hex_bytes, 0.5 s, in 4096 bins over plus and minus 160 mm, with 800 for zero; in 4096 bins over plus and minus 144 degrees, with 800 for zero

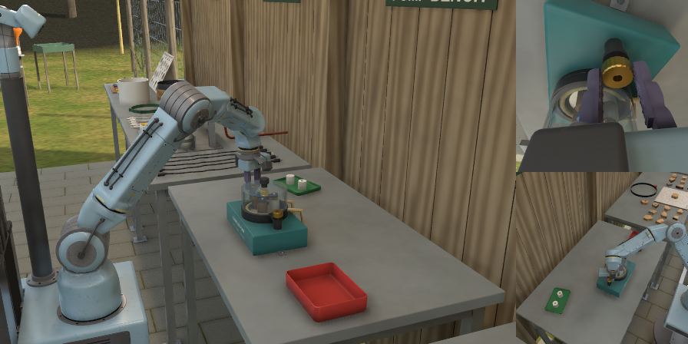R -34 555 1510, 1 100 -1, 67 0 74, 29. Base. Camera 671, 0 32 95, 100 1 0

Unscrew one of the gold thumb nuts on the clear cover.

77C8307FE7FE8015B8751800800800
